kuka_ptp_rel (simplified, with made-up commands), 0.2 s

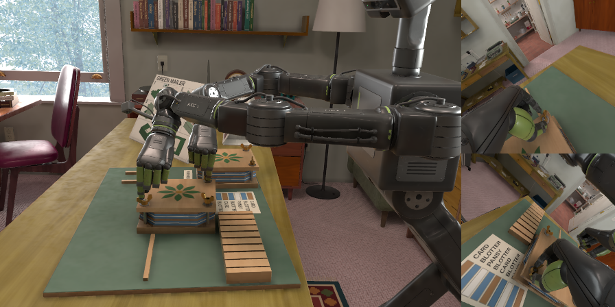R joints 90 39 -94 90 116 -59 -50, 488 -83 99, 3 0 -100, -4 100 0, 3, tips 14 34 124, 16 61 125, 7 45 63, -10 43 56, -22 42 51. L joints 90 -5 -91 40 56 -106 129, 632 72 116, 16 -2 -99, -9 -100 0, 9, tips 15 -30 124, 15 -64 126, 6 -43 74, -10 -40 66, -21 -39 60. Torso joints 396. Base. Camera 447 991 508, -2 -95 -31, -100 1 2

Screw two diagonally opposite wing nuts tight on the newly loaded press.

R: PTP_REL {A1 0.02, A2 -0.03, A3 -0.01, A4 0.01, A5 -0.03, A6 0.01, A7 0.06}
R: GRIP(0.0)
R: SET_thumb({thumb_x 0.0, thumb_y -1.9, thumb_z 0.0})
R: SET_index({index_x 0.0, index_y 1.2, index_z 0.0})
R: SET_middle({middle_x 0.0, middle_y -1.0, middle_z 2.4})
R: SET_ring({ring_x 0.0, ring_y -1.0, ring_z 2.2})
R: SET_little({little_x 0.6, little_y -1.0, little_z 2.0})
L: PTP_REL {A1 -1.14, A2 3.25, A3 -0.46, A4 6.26, A5 -1.12, A6 2.28, A7 -2.67}
L: GRIP(0.7)
L: SET_thumb({thumb_x 0.0, thumb_y -5.9, thumb_z -1.0})
L: SET_index({index_x 1.1, index_y 8.8, index_z -2.0})
L: SET_little({little_x -0.1, little_y 0.0, little_z -1.1})
